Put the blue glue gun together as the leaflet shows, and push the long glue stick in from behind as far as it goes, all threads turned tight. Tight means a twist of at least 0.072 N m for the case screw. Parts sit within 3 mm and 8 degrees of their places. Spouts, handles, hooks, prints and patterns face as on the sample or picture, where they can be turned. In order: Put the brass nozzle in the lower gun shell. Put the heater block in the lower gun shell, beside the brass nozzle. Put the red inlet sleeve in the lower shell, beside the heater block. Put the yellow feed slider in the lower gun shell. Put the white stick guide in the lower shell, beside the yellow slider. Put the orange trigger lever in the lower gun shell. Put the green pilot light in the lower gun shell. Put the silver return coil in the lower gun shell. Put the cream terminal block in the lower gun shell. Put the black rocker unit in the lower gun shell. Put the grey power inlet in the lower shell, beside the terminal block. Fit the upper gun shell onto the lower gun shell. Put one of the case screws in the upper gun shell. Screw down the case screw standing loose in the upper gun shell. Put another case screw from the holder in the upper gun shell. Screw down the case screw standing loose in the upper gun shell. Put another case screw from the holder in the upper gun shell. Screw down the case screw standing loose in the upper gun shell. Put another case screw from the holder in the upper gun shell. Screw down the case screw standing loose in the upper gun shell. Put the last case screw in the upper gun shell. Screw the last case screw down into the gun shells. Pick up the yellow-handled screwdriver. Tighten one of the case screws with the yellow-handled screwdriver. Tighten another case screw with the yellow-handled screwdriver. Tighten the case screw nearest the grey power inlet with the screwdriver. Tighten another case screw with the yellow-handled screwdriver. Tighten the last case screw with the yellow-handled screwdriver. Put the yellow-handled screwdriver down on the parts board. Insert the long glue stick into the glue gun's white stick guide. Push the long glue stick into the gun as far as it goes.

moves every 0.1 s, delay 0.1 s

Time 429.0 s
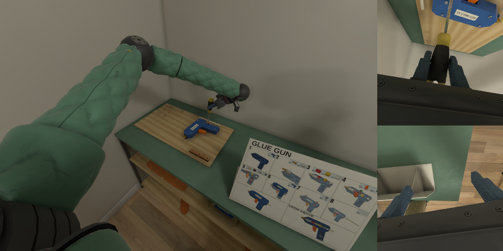C541 R680582317500600500594500466110e691549193 L533620433439566544442500418033e451533383 E520540

L518498479501487500500e536505496
L512499485500491500500e532501496
L505500492500495499500e523500497
L500500497e514501498
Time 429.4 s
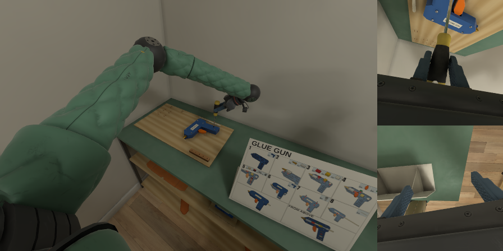C541 R680582317500600500594500466110e691549193 L540620426432566533456501410033e462533382 E520540

hold
L499498500500500500500
L499499500
L499499499500499500500
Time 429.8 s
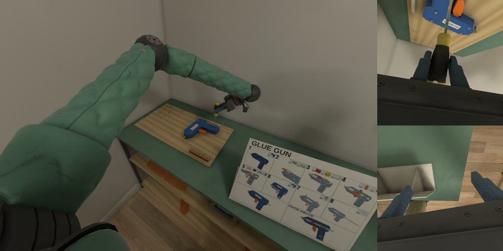C541 R680582317500600500594500466110e691549193 L540621426432566533457501409033e464532382 E520540

L501502498500494500500
L503504498500489500500e523510497
L502506499500491500500e526505496
L501506499e520501496
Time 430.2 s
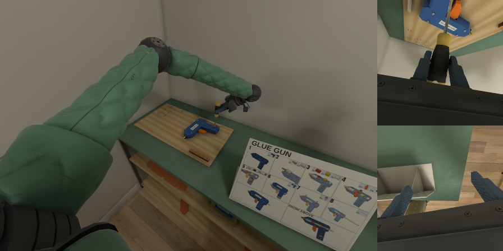C541 R680582317500600500594500466110e691549193 L541622426429566525467501406033e467533381 E520540

L499505499500505500500
L498503500500513500500
L498503500500517499500
L498504500500518500500
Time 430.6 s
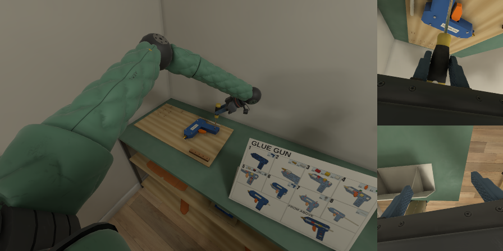C541 R680582317500600500594500466110e691549193 L542624426432566533457501410033e468531381 E520540

L498504500499518500500e494504502
L499504501499517500500e492504502
L499504501498517500500
L498504501499518500500
